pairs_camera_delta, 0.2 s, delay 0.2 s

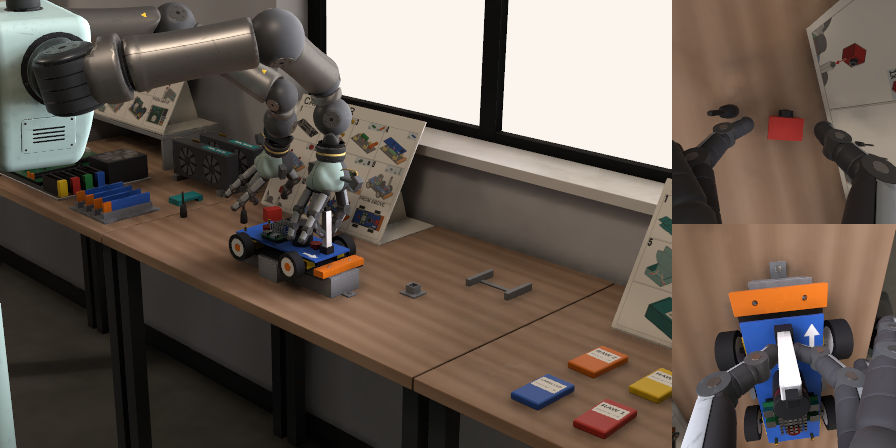R -18 12 2165, -5 96 27, -72 15 -67, 6, tips 0 -11 143, 23 89 140, 0 13 145, -23 77 145. L -160 -66 2571, -14 72 68, 90 -19 39, 57, tips 0 38 145, 23 -102 129, 0 -36 146, -23 -101 131. Base. Camera 1623, 0 -94 -33

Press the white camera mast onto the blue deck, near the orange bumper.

R: position x=+1 y=-4 z=-3 rotation rx=+0.0 ry=+0.0 rz=+0.1 grip=-6 thumb thumb_x=+0 thumb_y=+29 thumb_z=-17 index index_x=+0 index_y=+1 index_z=+0 middle middle_x=+0 middle_y=-44 middle_z=-31 ring ring_x=+0 ring_y=+1 ring_z=+0 | L: position x=+2 y=+1 z=+1 rotation rx=+0.0 ry=+0.0 rz=+0.1 grip=+1 thumb thumb_x=+0 thumb_y=+0 thumb_z=+0 index index_x=+0 index_y=+0 index_z=+0 middle middle_x=+0 middle_y=+0 middle_z=+0 ring ring_x=+0 ring_y=-2 ring_z=-1 | base forward=+0 left=+0 turn_left=+0.0
